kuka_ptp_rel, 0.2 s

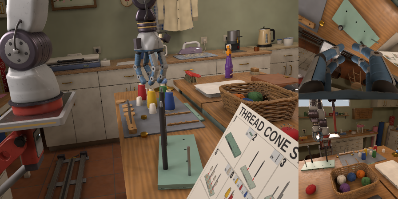R joints 11 13 130 -1 36 47, 599 -78 278, 0 -1 -100, 54 -84 1, 17, tips 18 -17 147, 18 17 146, -18 16 146, -18 -17 146. Torso joints 523. Base. Camera 486 -947 458, 11 96 -27, 99 -14 -8

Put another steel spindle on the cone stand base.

PTP_REL {A1 -7.64, A2 0.00, A3 4.06, A4 -0.12, A5 -4.06, A6 7.75}
GRIP(17.7)
